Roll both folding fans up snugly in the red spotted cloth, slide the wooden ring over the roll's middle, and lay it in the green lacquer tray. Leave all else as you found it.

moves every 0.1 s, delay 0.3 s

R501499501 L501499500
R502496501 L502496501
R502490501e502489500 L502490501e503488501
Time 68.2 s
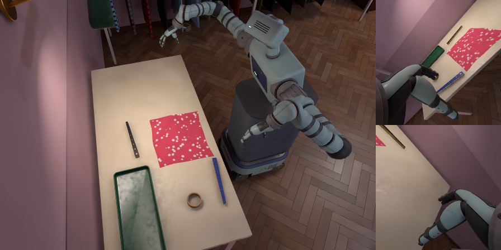C554 R474738572500600500404500472081t513490603i518589604m503590605e547715629 L570725396500600500596500528081t513510603i518411604m503410605e652720382

R502482501500500501500e503481500 L503483501500500501500e506479502
R503476501e503478499 L504478501e507472502
R504474501e501478498 L503474501e506467501
R502472501e500479497 L502471500e504465501
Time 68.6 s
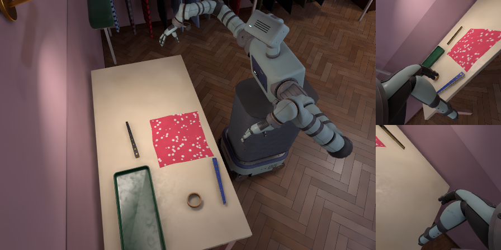C554 R474734572500600500404500472081t513490603i518589604m503590605e548710629 L570721396500600500596500528081t513510603i518411604m503410605e653716383

R500472500e499479496 L500472501e503466501
R499476500e500480497 L499476500e504470501
R500479500500500501500e501481498 L500479500e504472502
R501482500e501485498 L501482500e504477501
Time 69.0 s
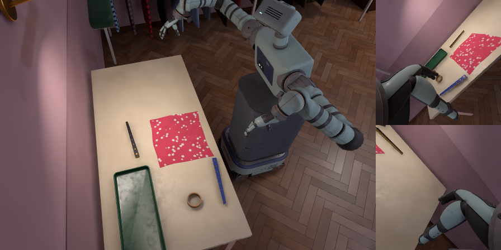C554 R475722573500600500404500472081t513490603i518589604m503590605e548700629 L571709396499600500596501528081t513510603i518411604m503410605e656701383

R501480500e500484497 L501480501e503476501
R501479501e500482497 L501479501e503475501
R501481501e500483497 L501481500e503476501
R501482500e500482497 L501480500e503475501
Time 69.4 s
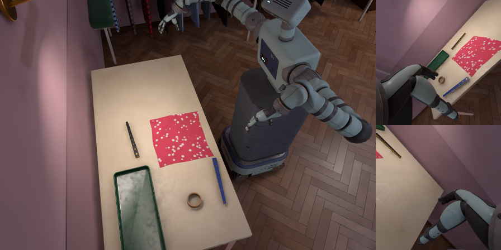C554 R474713572499600500404499472081t513490603i518589604m503590605e549691628 L570701396499600500596500528081t513510603i518411604m503410605e657690384

R501480500500500499500e500480497 L501479500e502474501
R500479500e500479496 L500478500e502473501
R500479500e500479497 L500479500e502472501
R500483500e501481498 L500483501e502474501
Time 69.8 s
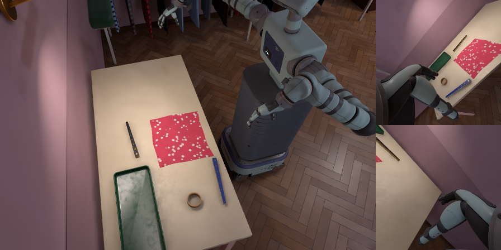C554 R474705573500600500404500472081t513490603i518589604m503590605e550683627 L570693396500600500596500527081t513510603i518411604m503410605e658679385

R500489500e501485498 L500488500e502480501
Re500492499 L500494500500500500500e500491500
hold
R500499501500500500500
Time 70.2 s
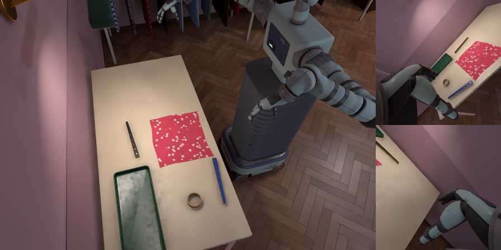C554 R474698572500600500404500472081t513490603i518589604m503590605e550674626 L570685396500600500596500528081t513510603i518411604m503410605e660668385

hold
hold
hold
hold
